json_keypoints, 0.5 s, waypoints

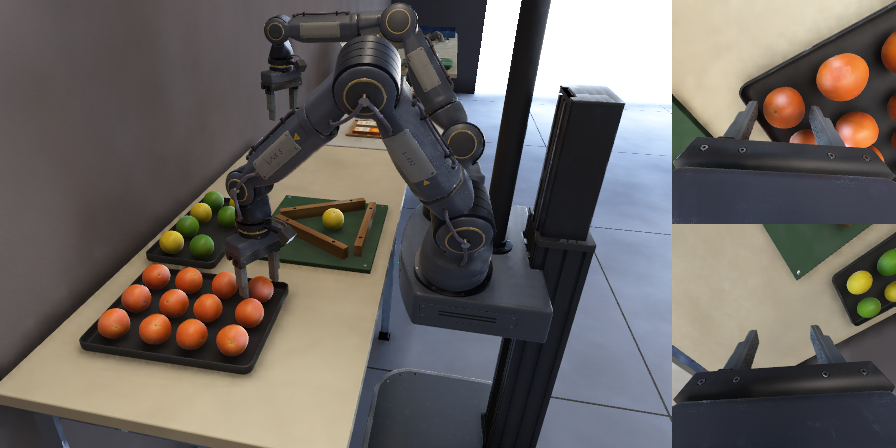R 561 -281 230, 0 0 -100, 50 86 0, 68. L 445 263 36, -1 0 -100, 51 86 -1, 68. Base. Camera 116 1043 628, 19 -86 -48, -98 -22 1
{"right": {"points": [560.8, -280.6, 350.3, 538.9, -318.9, 230.4, 583.0, -243.1, 230.3]}, "left": {"points": [446.4, 262.7, 156.0, 467.5, 300.4, 35.8, 423.2, 224.9, 36.2]}, "base": [0.0, 0.0, 0.000]}

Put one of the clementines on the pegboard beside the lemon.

{"right": {"points": [560.6, -280.5, 350.4, 538.8, -318.8, 230.5, 582.8, -243.1, 230.4]}, "left": {"points": [445.2, 262.6, 155.9, 462.7, 293.4, 35.9, 427.6, 232.2, 35.9]}, "base": [0.6, -0.1, 0.000]}
